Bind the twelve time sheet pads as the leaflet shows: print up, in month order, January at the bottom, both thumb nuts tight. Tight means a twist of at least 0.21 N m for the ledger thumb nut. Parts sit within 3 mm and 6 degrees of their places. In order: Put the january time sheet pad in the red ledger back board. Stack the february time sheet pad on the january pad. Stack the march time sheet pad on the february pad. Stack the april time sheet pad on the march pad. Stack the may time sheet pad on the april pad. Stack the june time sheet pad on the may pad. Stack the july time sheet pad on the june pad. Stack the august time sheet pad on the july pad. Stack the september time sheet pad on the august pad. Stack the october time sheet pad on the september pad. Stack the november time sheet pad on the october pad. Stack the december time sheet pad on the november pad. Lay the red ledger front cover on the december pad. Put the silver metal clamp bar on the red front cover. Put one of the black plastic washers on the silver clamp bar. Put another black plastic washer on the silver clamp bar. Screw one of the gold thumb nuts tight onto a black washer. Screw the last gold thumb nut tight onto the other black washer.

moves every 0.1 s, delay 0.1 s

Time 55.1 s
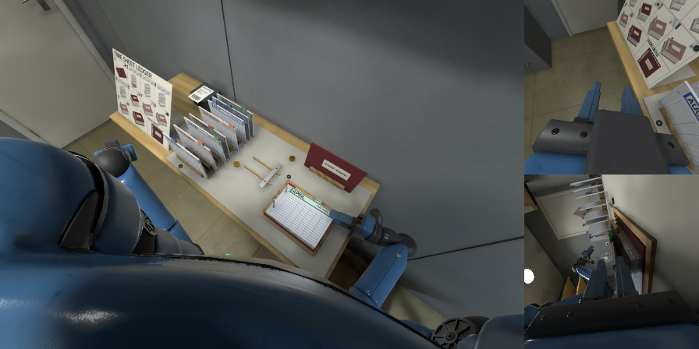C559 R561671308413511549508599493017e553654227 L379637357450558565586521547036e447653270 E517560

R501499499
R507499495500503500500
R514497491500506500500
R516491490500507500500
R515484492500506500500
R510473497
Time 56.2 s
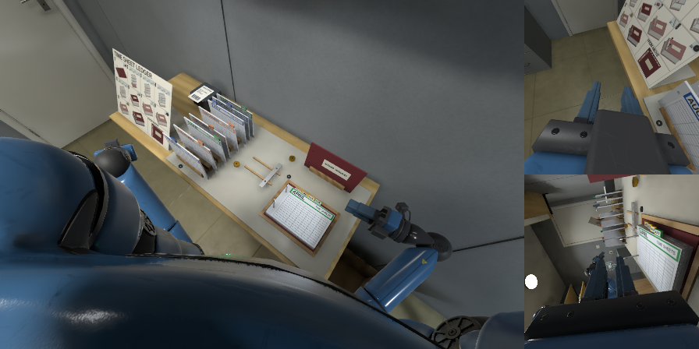C559 R568645309419512557512599497017e552654228 L379637357450558565586521547036e447653270 E517560

R466476547518497487500
R462486552520497485500
R460491555521498484500
R459492555521498484500
R459491555521498484500
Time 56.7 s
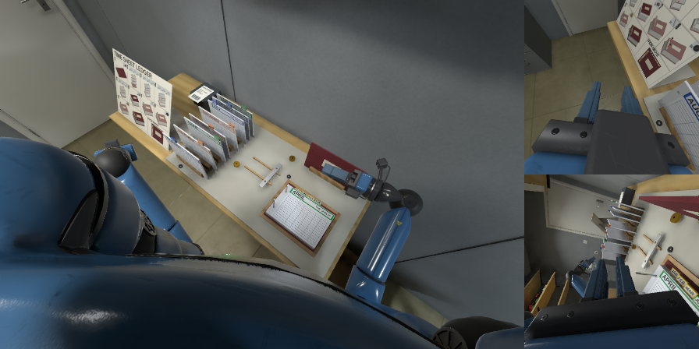C559 R548634337419514557537588531017e559653236 L379637357450558565586521547036e447653270 E517560

R459491555522498483500
R459492555522498483500
R459492555521498483500
R459491556521498483500
R459491556521498483500
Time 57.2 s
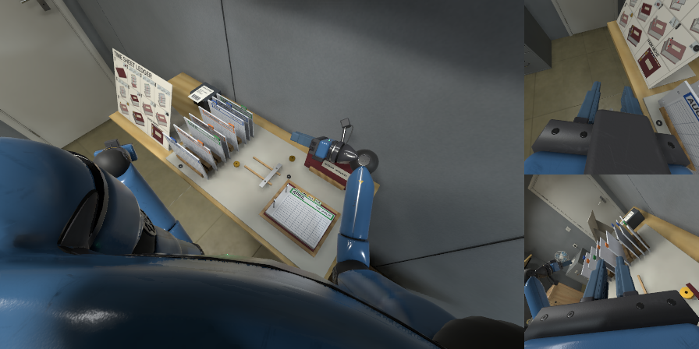C559 R526629367421516559558553562017e561649257 L379637357450558565586521547036e447653270 E517560

R460492554521498484500
R461493552520498484500
R464496547517498485500
R467502541514499488500
R469514535510500492500
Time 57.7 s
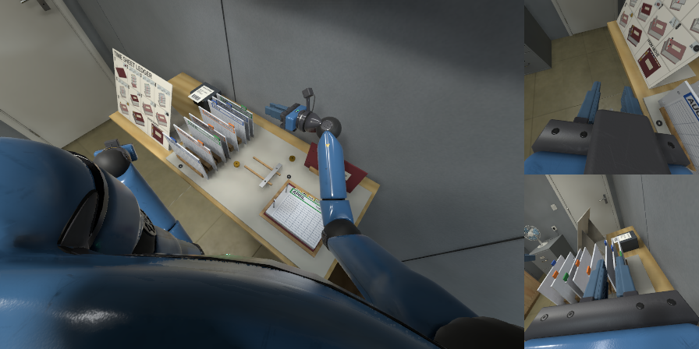C559 R506625395423517561563511577017e554638281 L379637357450558565586521547036e447653269 E517560

R471524529507500494500
R475529522
R481530516
R486528511
R490525508
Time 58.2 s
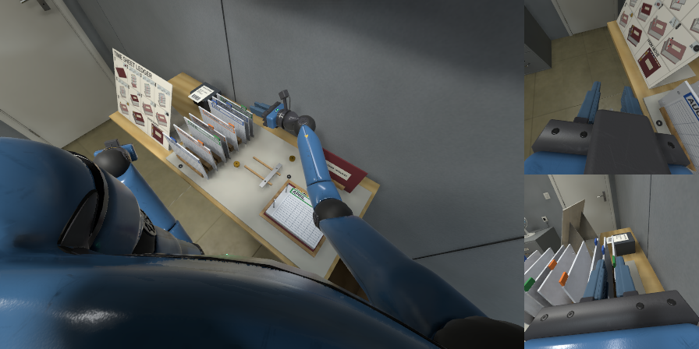C559 R493638409424517563563500577017e548629292 L379637357450558565586521547036e447653269 E517560

R492523506
R493522505
R494519505
R495515504
R497508502
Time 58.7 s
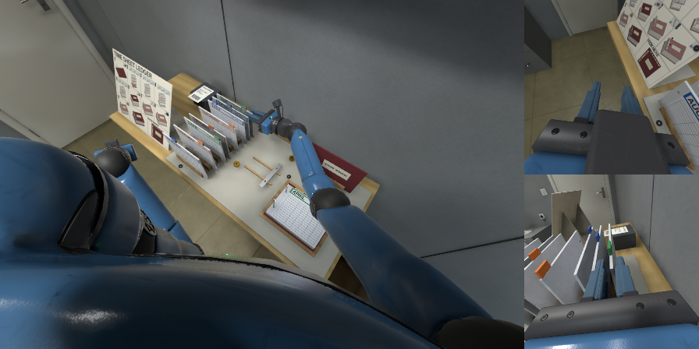C559 R489649412424517563564500577017e545623297 L379637357450558565586521547036e447653270 E517560

hold
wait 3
R500500500500500500483
hold
hold
hold
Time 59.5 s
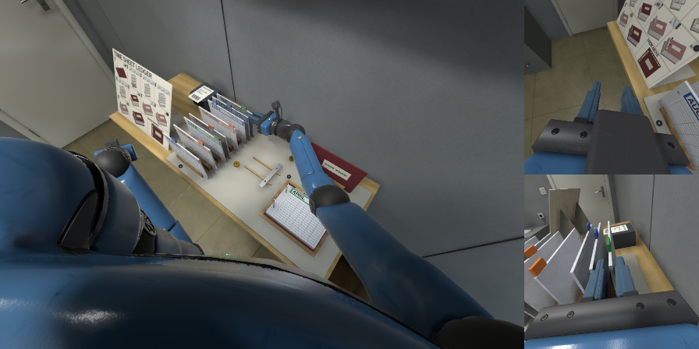C559 R488651412424518563564500577017e545621299 L379637357450558565586521547036e447653270 E517560

hold
hold
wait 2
R502490499
R503479497
R506467494
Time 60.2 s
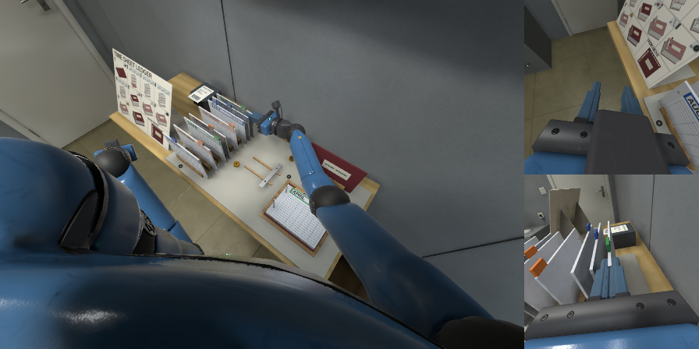C559 R489650412424518563564500577004e545622298 L379637357450558565586521547036e447653269 E517560

R511460491
R521463483
R530472475
R541479467
R548482462501499501500
